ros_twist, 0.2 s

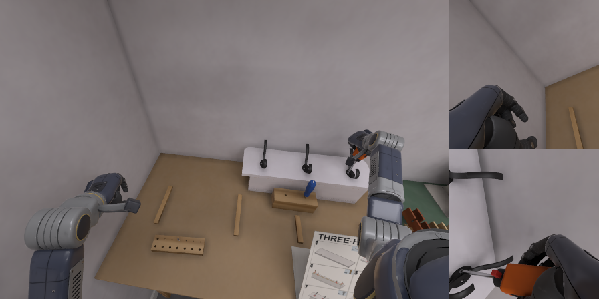R 544 -684 1136, 3 -63 -78, 100 8 -2, 35, tips 2 19 123, 21 67 124, 5 71 124, -13 67 122, -27 67 109. L 459 215 1216, 26 0 -97, -97 -1 -26, 13, tips 15 -27 124, 15 -67 126, 6 -43 74, -10 -41 66, -22 -39 60. Base. Camera 110 -13 1707, 69 -14 -71, -20 -98 0

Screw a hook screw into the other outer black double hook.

right_twist: {linear: {x: -0.002, y: 0.001, z: 0.007}, angular: {x: 0.00, y: 0.00, z: 0.00}}
right_gripper: {position: 0.020}
right_thumb: {thumb_x: 0.000, thumb_y: 0.000, thumb_z: 0.000}
right_index: {index_x: 0.000, index_y: 0.000, index_z: 0.000}
right_middle: {middle_x: 0.000, middle_y: 0.000, middle_z: 0.000}
right_ring: {ring_x: 0.000, ring_y: 0.000, ring_z: 0.000}
right_little: {little_x: 0.000, little_y: 0.000, little_z: 0.000}
left_twist: {linear: {x: 0.000, y: 0.000, z: 0.000}, angular: {x: 0.00, y: 0.00, z: 0.00}}
left_gripper: {position: 0.014}
left_thumb: {thumb_x: 0.000, thumb_y: 0.000, thumb_z: 0.000}
left_index: {index_x: 0.000, index_y: 0.000, index_z: 0.000}
left_middle: {middle_x: 0.000, middle_y: 0.000, middle_z: 0.000}
left_ring: {ring_x: 0.000, ring_y: 0.000, ring_z: 0.000}
left_little: {little_x: 0.000, little_y: 0.000, little_z: 0.000}
cmd_vel: {linear: {x: 0.000, y: 0.000}, angular: {z: 0.00}}
